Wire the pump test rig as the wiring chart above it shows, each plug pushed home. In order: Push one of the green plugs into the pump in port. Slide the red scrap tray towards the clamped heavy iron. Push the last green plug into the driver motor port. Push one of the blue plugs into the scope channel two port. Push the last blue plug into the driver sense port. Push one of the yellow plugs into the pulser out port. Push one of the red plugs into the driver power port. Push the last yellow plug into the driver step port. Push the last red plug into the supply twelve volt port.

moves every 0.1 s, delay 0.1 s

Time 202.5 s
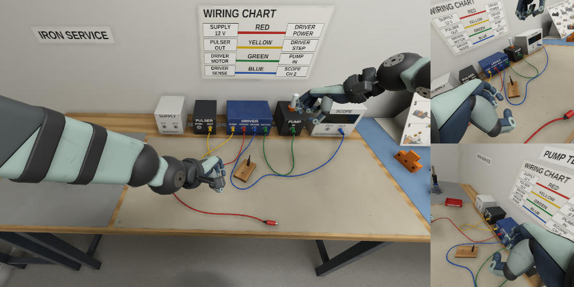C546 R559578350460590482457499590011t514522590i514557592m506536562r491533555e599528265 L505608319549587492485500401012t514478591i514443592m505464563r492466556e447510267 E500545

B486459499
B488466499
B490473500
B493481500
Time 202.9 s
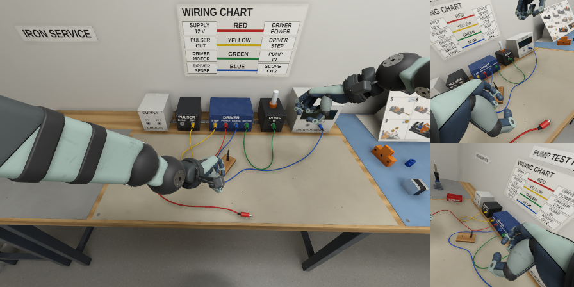C546 R558578350460590481457499590011t514522590i514557592m506536562r491533555e598528265 L505608319549587492485500401012t514478591i514443592m505464563r492466556e446511267 E500545

B496489500
hold
hold
hold
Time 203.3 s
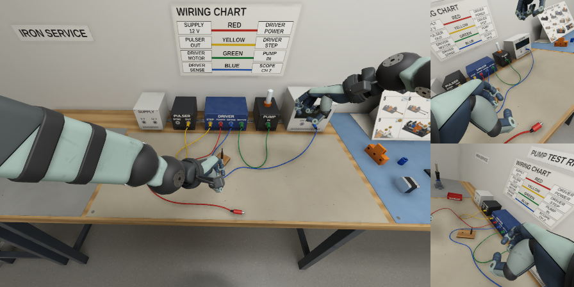C546 R559578350460590481457500590011t514522590i514557592m506536562r491533555e599528265 L505608319549587492485500401012t514478591i514443592m505464563r492466556e447511267 E500545

hold
hold
hold
hold
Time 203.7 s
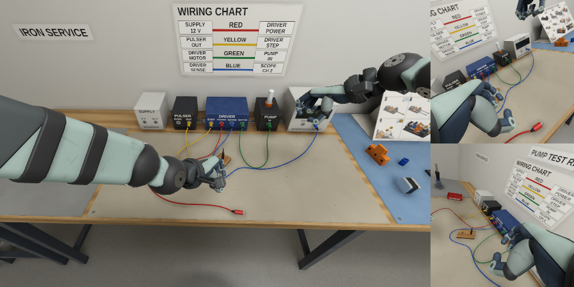C546 R559578350460590481457499590011t514522590i514557592m506536562r491533555e599528264 L506608319549587492485500401012t514478591i514443592m505464563r492466556e447510267 E500545

hold
L500509496
L502520492
L504533491
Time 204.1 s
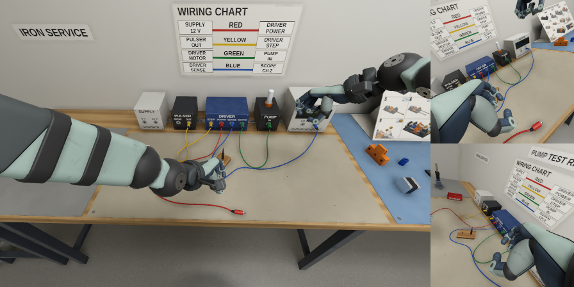C546 R559578350460590481457500590011t514522590i514557592m506536562r491533555e599528264 L506612317549587492485500401012t514478591i514443592m505464563r492466556e449512270 E500545

L503539492
L502542493
L501539495500500499500
L501533496
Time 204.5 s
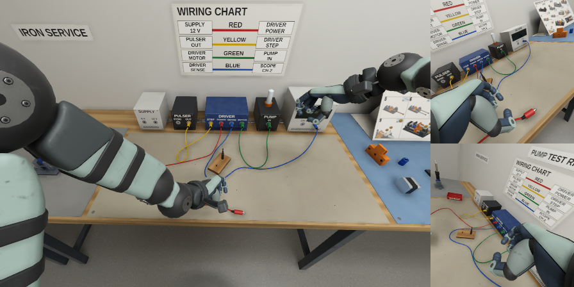C546 R559578350460590481457500590011t514522590i514557592m506536562r491533555e599528264 L508628315549587492484500401012t514478591i514443592m505464563r492466556e455522283 E500545

L500524497
L499512498
L499503498
hold
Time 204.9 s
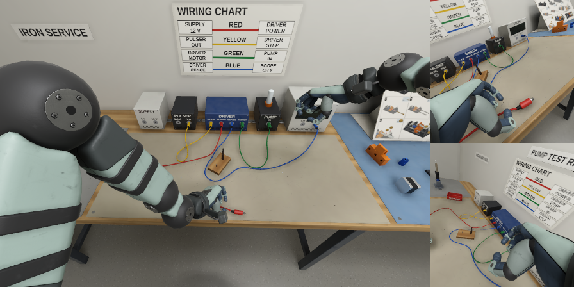C546 R559578350460590481457500590011t514522590i514557592m506536562r491533555e599528264 L508635314550587492485500401012t514478591i514443592m505464563r492466556e457528288 E500545

hold
L510506497
L521512495e522513506
L522516495e516518511
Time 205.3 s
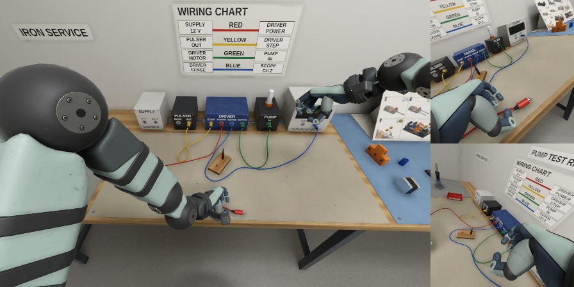C546 R559578350460590481457500590011t514522590i514557592m506536562r491533555e599528264 L512638313549587492484500401012t514478591i514443592m505464563r492466556e462530289 E500545

L517515496501499500500e505521514
L508514497e499519513
L503510499e498514510
L500505499e497508506
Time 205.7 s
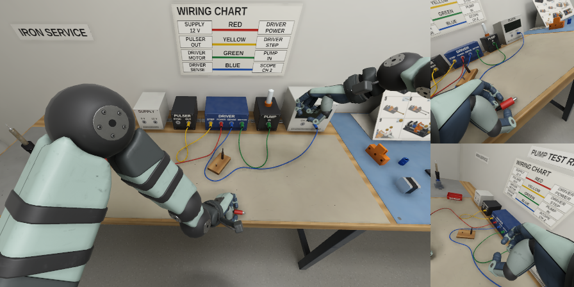C546 R559578350460590481457500590011t514522590i514557592m506536562r491533555e599528264 L517643312549587493485500401012t515477591i514443592m505464562r492466556e462537294 E500545

L499502499500500500500
hold
Li500501500
Lt499498500
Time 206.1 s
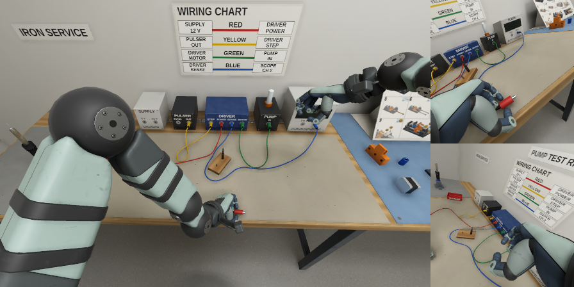C546 R559578350460590481457499590011t514522590i514557592m506536562r491533555e599528264 L517643312550587493485500401011t515477590i514443591m505464562r492466556e462538295 E500545

Lt499495500i500505500
hold
L500501499i500505500
Li500505500
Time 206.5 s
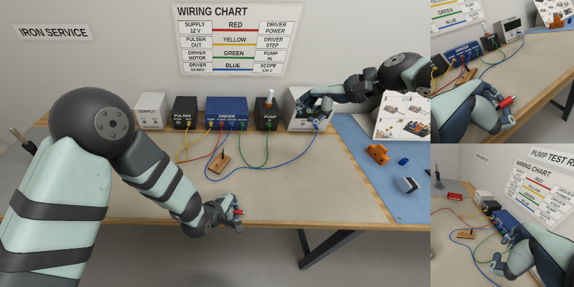C546 R559578350460590481457499590011t514522590i514557592m506536562r491533555e599528264 L517643312550587493485500401005t515473590i515448591m506464562r492466556e462538295 E500545

hold
L499501499t499503500i500501500
Lt500498499i501504498m500500499r500500499
Lt500494497i501507496m500500497r500500497
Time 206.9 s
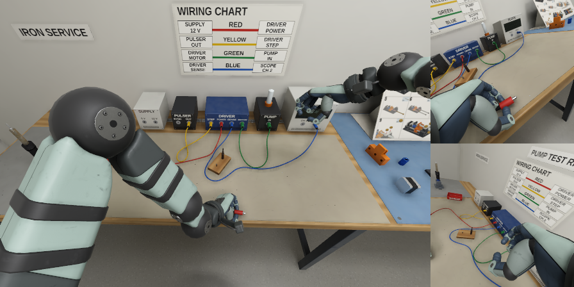C546 R559578350460590481457500590011t514522590i514557592m506536562r491533555e599528264 L517643312550587493485500401004t515474590i515450591m506464562r492466556e462538294 E500545

Lt501491496i502509495
Lm500500497r500500498
Lt500492497m500500497r500500498
Lt500495499i501505498r500500498
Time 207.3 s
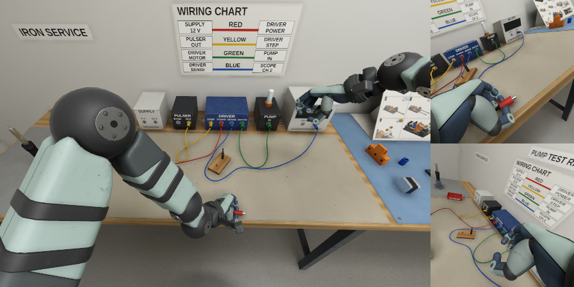C546 R559578350460590481457500590011t514522590i514557592m506536562r491533555e599528264 L517643312549587493485500401002t515472589i516452590m506464558r492466553e462538295 E500545

Li500505498m500500497r500500498
Lt500494498i500506498r500500498
L499499499t500492497i501509496m500500497r500500498
L499495499t501487494i503513493r500500498
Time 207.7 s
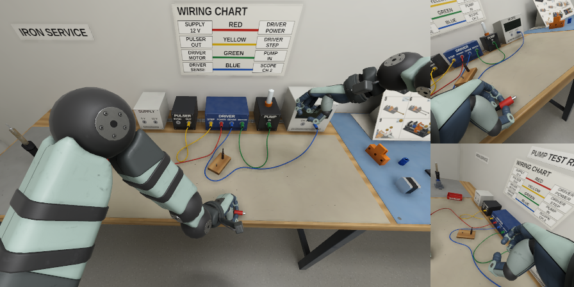C546 R559578350460590481457500590011t514522590i514557592m506536562r491533555e599528264 L517643312549587493485500401002t515472590i515452591m506464555r492466550e462538294 E500545

L499490499m500499498r500499498
L498483500500498500500t501491497i502509496r500499498
L497479500499495500500t500493498i501507497m500499499
L493477502498490500500r500499499
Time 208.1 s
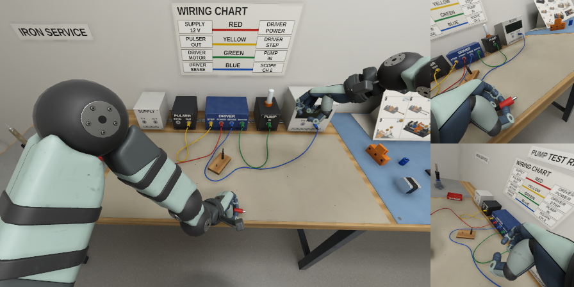C546 R559578350460590481457500590011t514522590i514557592m506536562r491533555e599528264 L516637312549587494489500401002t515472590i516452592m506462553r492465548e461532290 E500545

L489478504496485500500
L485481506496483500500t501492496
L483485507497482499500
L482488508497482499500
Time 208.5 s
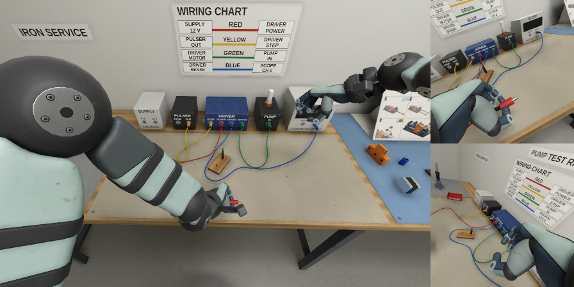C546 R559578350460590481457500590011t514522590i514557592m506536562r491533555e599528264 L511630316550586501512495401003t514473590i515452592m506462553r492464547e463524283 E500545

L481489509496482499500
L480490509496482499500
L479491509496482499500
L479492510496482498500
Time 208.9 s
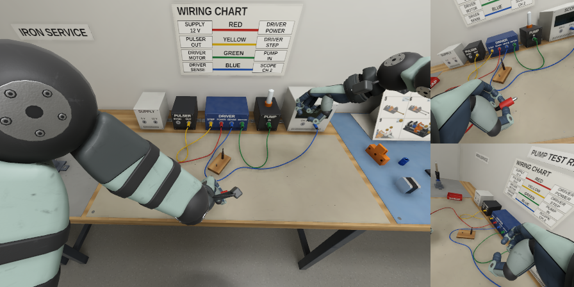C546 R559578350460590481457500590011t514522590i514557592m506536562r491533555e599528264 L503626320550586510537489408003t514473590i515452592m506462553r492464547e463520278 E500545

L478493510497482498500
L477494511497482498500
L477494511497482498500
L476495511497482498500
